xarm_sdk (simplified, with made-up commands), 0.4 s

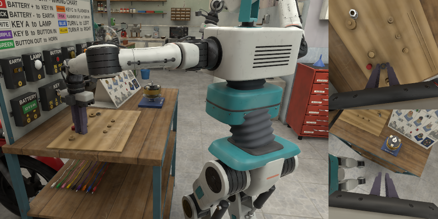R 422 -26 1089, 7 28 -96, 97 -23 0, 14. L 286 608 840, 0 0 -100, -77 -64 0, 23. Base. Camera -633 664 1264, 85 -40 -36, -42 -91 1
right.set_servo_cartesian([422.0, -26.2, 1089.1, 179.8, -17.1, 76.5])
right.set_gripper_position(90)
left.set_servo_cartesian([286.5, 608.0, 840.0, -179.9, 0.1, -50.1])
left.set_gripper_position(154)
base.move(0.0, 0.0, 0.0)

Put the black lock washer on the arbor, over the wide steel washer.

right.set_servo_cartesian([421.9, -26.3, 1089.0, 179.7, -17.1, 76.5])
left.set_servo_cartesian([300.5, 584.4, 872.4, -179.8, 0.1, -50.0])
left.set_gripper_position(127)
